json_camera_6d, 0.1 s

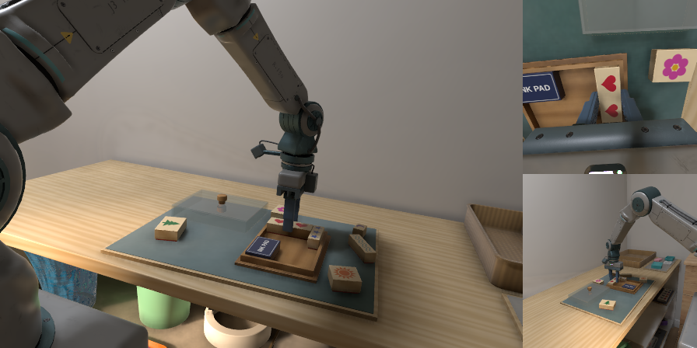R 63 103 777, -8 96 26, 31 -23 92, 34. Base. Camera 341, 7 -96 -26
{"arm": {"position": [0.063, 0.103, 0.777], "rotation": [-0.948, -0.151, 0.279, 0.308, -0.229, 0.923], "gripper": 0.034}, "base": [0.000, 0.000, 0.000]}

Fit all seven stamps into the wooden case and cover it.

{"arm": {"position": [0.063, 0.103, 0.777], "rotation": [-0.949, -0.150, 0.279, 0.308, -0.230, 0.923], "gripper": 0.049}, "base": [0.000, 0.000, 0.000]}
